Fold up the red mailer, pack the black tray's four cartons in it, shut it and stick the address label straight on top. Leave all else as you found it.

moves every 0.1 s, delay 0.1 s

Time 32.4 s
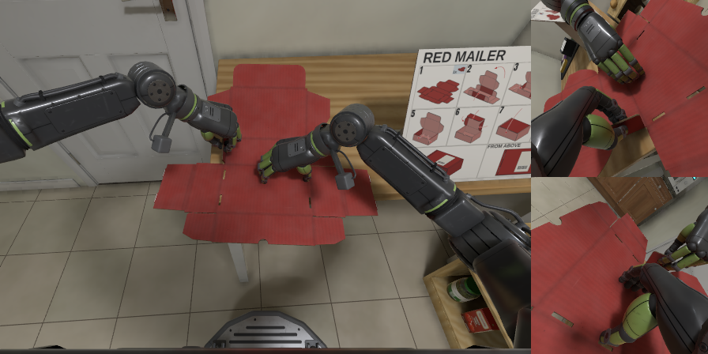C554 R512631341498598518400498499086t514496624i521599624m504595625r488596622l472597606e590601288 L474618357492595530400494495000t515458623i524446625m507445624r490457556l478458551e397562298 E500554

Ri499487502 L501502486518499502500
R504513501502502494500t502504501 L500503487518498501500
R504513501502502494500i499486502 L501504487516497501500
R504513501502502494500 L502504487511495503500
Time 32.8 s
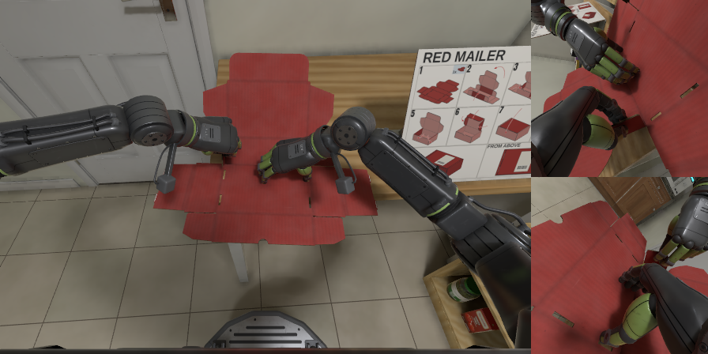C554 R512631341498597522400498499086t515496624i521598625m504596625r488596622l472597606e591601287 L474618352490583555401494491000t516458623i524446625m507445624r490457556l478458551e390563292 E500554

R504514501502502494500t502505501i499485502 L503505488504492504500
R504514501502503494500 L505505490497489504500
R504514501502503494500i499485502 L506506490491487505500
R504514501502502494500t502506501 L505506490487488503500
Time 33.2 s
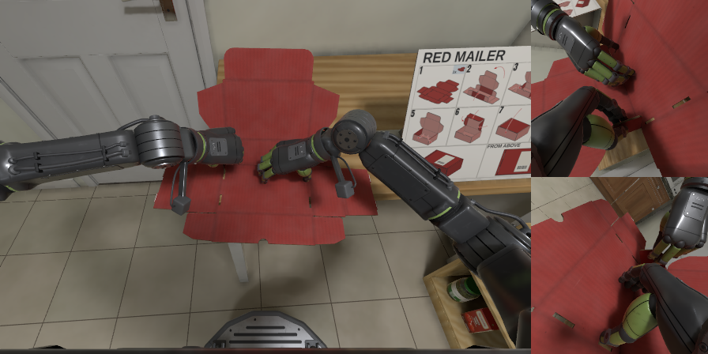C554 R512631341498597525400498499086t515496624i521598625m504596625r488596622l472597606e592602286 L475620348478580555403488478000t515459623i524446625m507445624r490457556l478458551e391568292 E500554

R504514502502502494500i499484502 L503508492486490501500t504481492m499507498
R504514502502502494500 L502512494489493501500
R505514501502503494500 L501517497493495501500
R504514501502503494500t502507501i499483502 L499522499
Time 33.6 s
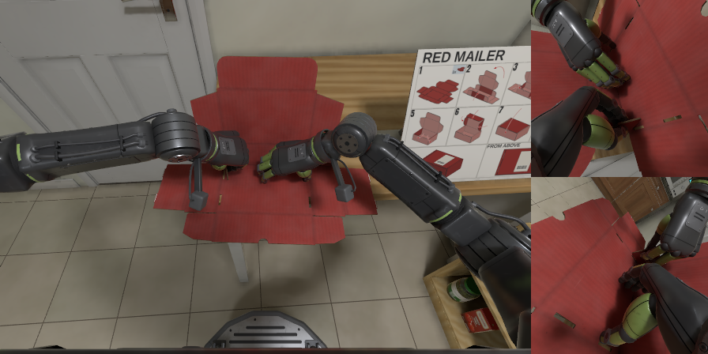C554 R512630341497596529400498499085t514496624i521598625m504596625r488596622l472597606e593602285 L476623345470587539407482468000t515459623i524446625m506446623r490457556l478458551e396568297 E500554

R504514502502502494500 L497525502
R504514503502502494500t504507502i500482502 L496527503t501481492m499506497
R504510503 L496528503
R504502503t505507501i500481502 L496521502
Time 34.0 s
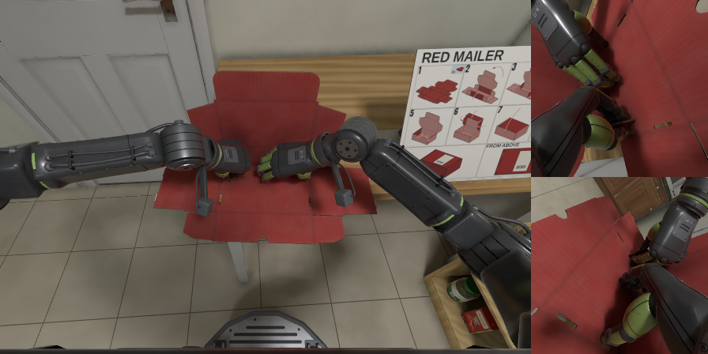C554 R512631342498594533400498499085t513497624i520598625m504596625r488596622l472597606e593603285 L477630345470587538407482467000t514460624i523447624m506448623r490457556l478458551e398572297 E500554

R504492503i501481502
R503484502t501501500
R500481501t498496499i501503500
R499489501t497495499i500513499
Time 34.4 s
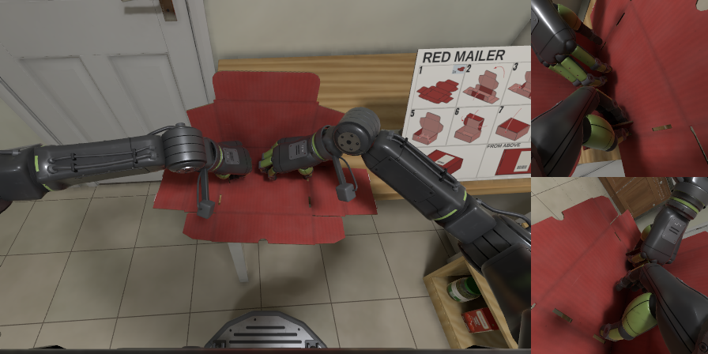C554 R513626341502595532400502501070t518503625i521580627m504596625r488596622l472597606e593601286 L477630344470588538407483467000t514462624i523450623m505450621r490457556l478458551e398573297 E500554

Rt498496499i500514498
Ri500509499
Ri500504499
hold
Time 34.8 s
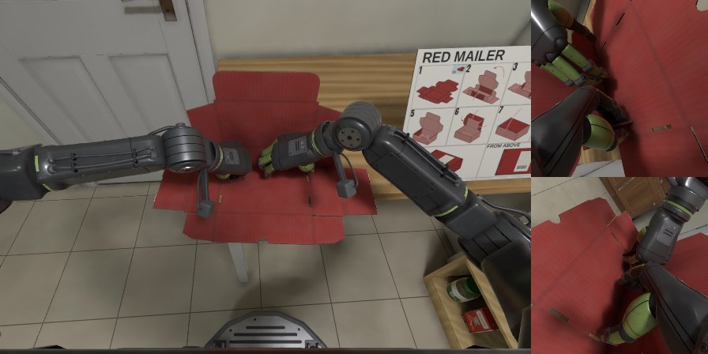C554 R513624341503595532400503501082t515498624i521595626m504596625r488596622l472597606e593599287 L477630344470588538407483467000t514462624i523450623m505450621r490457556l478458551e398573297 E500554

hold
R499500503
R499500504
hold
R499501502
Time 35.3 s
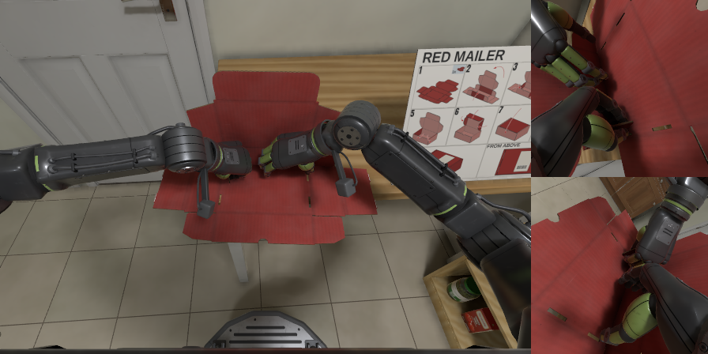C554 R513624342503595532400503501082t515498624i521595625m504596625r488596622l472597606e593599288 L477630344470588538407483467000t514462624i523450623m505450621r490457556l478458551e398573297 E500554

hold
hold
R497485496497505505500t500502500i500499500m500499500r500498500l500499501 Lt504479492i499504499
R494470492494511509500t500507501i500496501m500498500r500495500l500497501 Lt503481493i499503499m500501500
R492466492492512511500t500504500i500496500m500495500r500496500l500497501 Lt503482493i499502499
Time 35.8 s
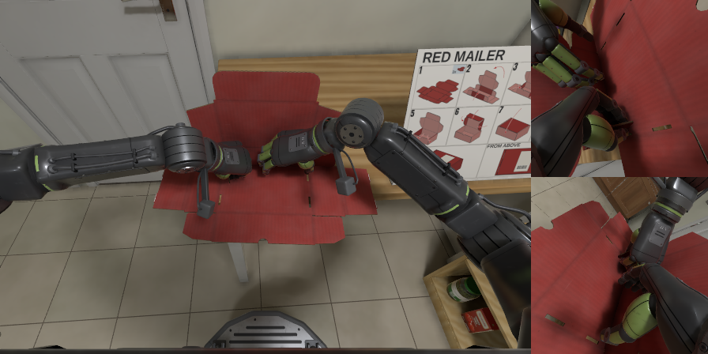C554 R512620341500596530400498507081t515499624i521595625m504595625r488595622l472595607e593599288 L477630344470588538407483467000t514463624i522450623m505450621r490457556l478458551e398573297 E500554

R490468494491512511500t500504500m500499500r500495500l500496502 Lt503483494i500502500
R488470495492512511500i500498500m500496500 Lt503484494i500501500m501500500
R487473496492512511500t500503500m500498500r500496500l500496501
R486476498492512511500t500508500i500496500m500496500 Lt503485495
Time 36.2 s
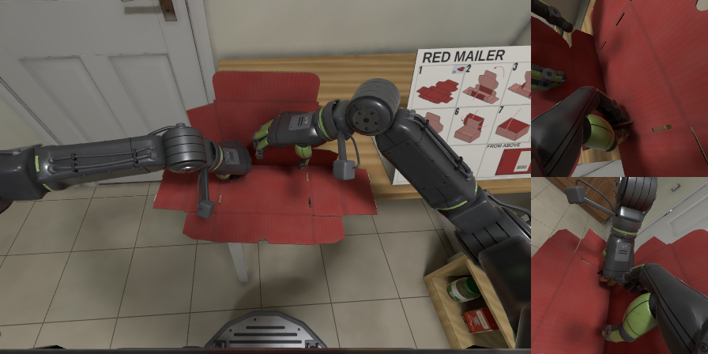C554 R507606337488597519405483526071t515504624i521591626m504591625r488589622l472591609e592599289 L477631344470588538407483467000t514463624i522450622m506450622r490457556l478458551e398573297 E500554

R485478499493512511500t500503500m500495500r500497500l500498500
R483481500497513511500i500496500
R482485501501513511500t500503500i500499500m500499500
R479487504504513510500t500499500i500499500m500499500 Li500500501m499500501
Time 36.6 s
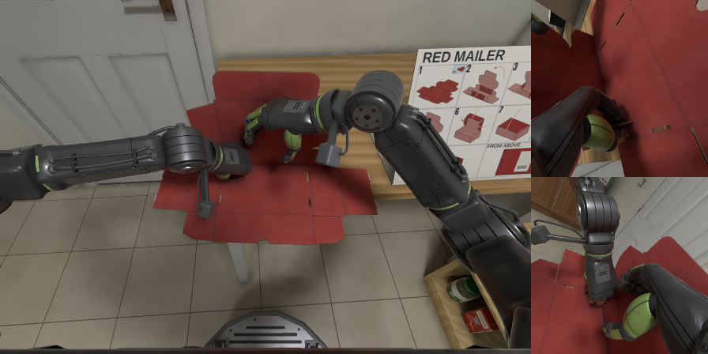C554 R500597336475595515416470545063t515509624i521586626m504586625r488586621l472588609e587600290 L477631344470588538407483467000t514463624i522450622m506449622r490457556l478458551e398573297 E500554

R477489508506514510500 Lt503485495
R478493512507514510500
R481497516507512509500l501499501
R487501527505508506500
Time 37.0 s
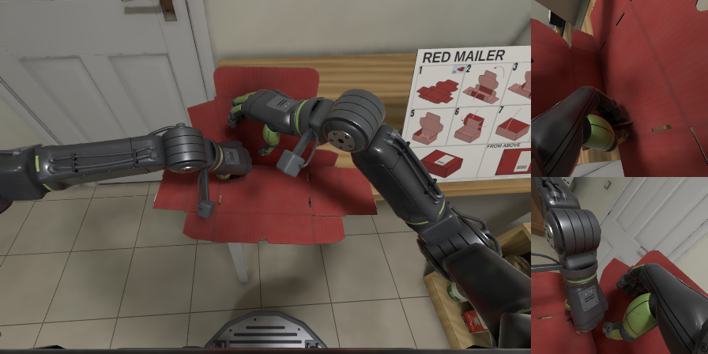C554 R491592341465589530432454557063t515508624i521586625m504586625r488586622l473587609e579606289 L477631344470588538407483467000t514463624i522450622m505449623r490457556l478458551e398573297 E500554

R493504538l500501500
R497509541l498504499
R501512535
R510502508l497504499
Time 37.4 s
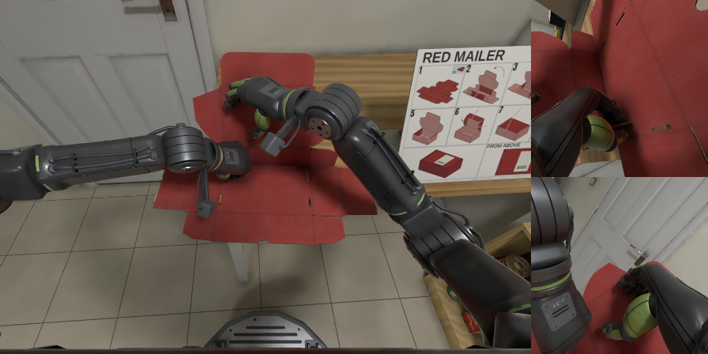C554 R488595356463587534437450559063t515508624i521586625m504586625r488586622l474588610e574607291 L477631344470588538407483467000t513463624i522450622m505449623r490457555l478458551e398573297 E500554

R519491481
R523492472497495496500l499500500
R522499474494489492500l499499500
R520505479492486490500l499499500
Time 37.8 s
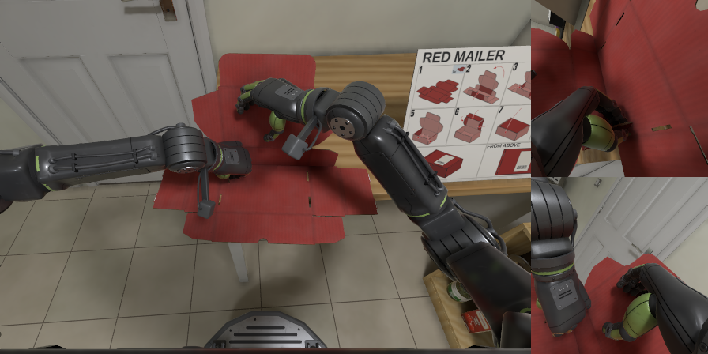C554 R496593349465589531432454557063t515508624i521586625m504586625r488586621l472590609e581605289 L477631345470588538407483467000t513463624i522450622m505449623r490457556l478458551e398573297 E500554

R518510482492486489500t500501500l499499500
R521512484493487490500l500502499
R525514485493489491500r500499500l500501499
R534517485495495494500t500505500i500497500m500498500l500502499
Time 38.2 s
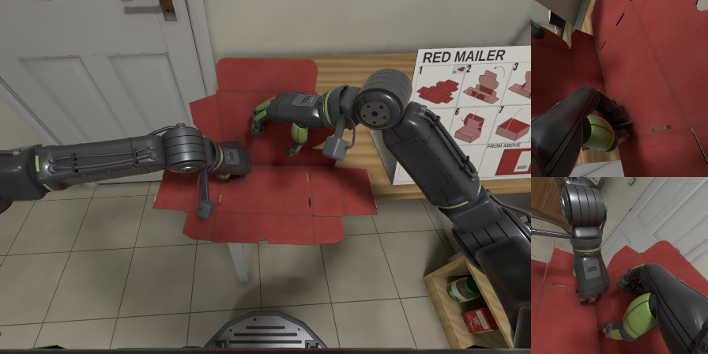C554 R506598340474596515416470546062t515508624i521586625m504586625r488586621l473585610e591599289 L477631344470588538407483467000t514464624i522451622m505449623r490457556l478458551e398573297 E500554

R542520485497500496500t500502500r500498500l499502499
R547520487498502497500t500504500l499502499
R549519490499504498500t500501500i500497500m500497500r500497500l499503498
R550516494499508498500t500504500m500499500l499501498
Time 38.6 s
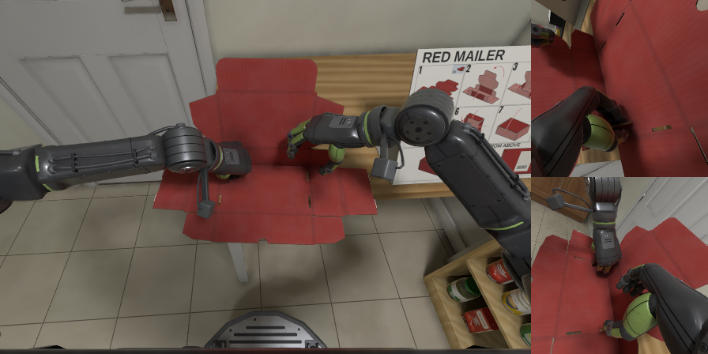C554 R525606334480597511415477547056t515512625i521583625m504584625r488584621l474583611e605598278 L477631344470588538407483467000t514464624i522451622m505449623r490457556l478458551e398573297 E500554

R550513498499513499500i500496500m500496500r500496500l499504498
R548510503499516499500i500499500m500499500l499497498e525487462
R544510507499518499500t500507499i500496500m500497500r500496500l500495499e518489468
R534512518499518499500t499500500i500499500m500499500l500495500
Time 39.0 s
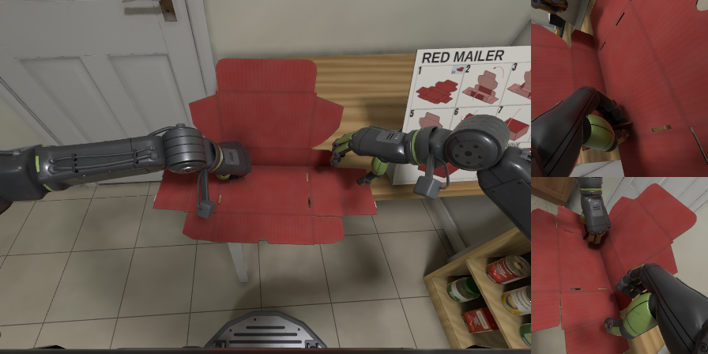C554 R547612333484598514426479563050t516515624i520580625m504581625r488579622l473582609e618593260 L477631345470588538407483467000t514464624i522451622m505449623r490457556l478458551e398573297 E500554

R522515530498517498500t500504500i500496500m500498500r499497500l500497500
R510518542498515498500t499500500m500496500
R499520546499513499500t500504500m500499500
R485520535501507501500t499500500m500497500r500499500
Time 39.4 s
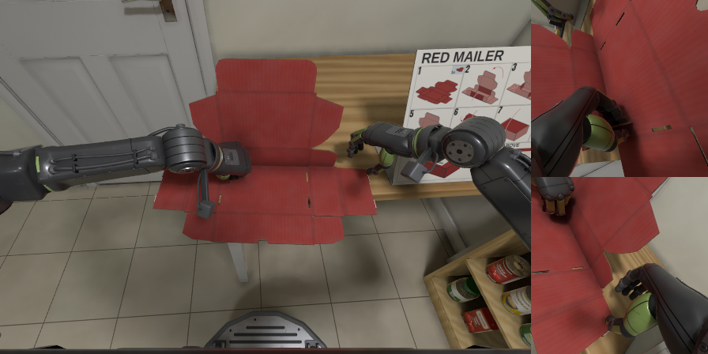C554 R556619347489598515443481580043t515519624i520576626m504577625r487576622l473578609e617595260 L477631345470588538407483467000t514464624i522451622m505449623r490457556l478458551e397573297 E500554

R475518519503500501500t500501500i500498500m500499500
R478511504503491501500i501499500
R487504495502485500500t500498500i501502500m500502500r500502500l500502500
R494500491501482500500t500496500i500504500r500503500l500503500
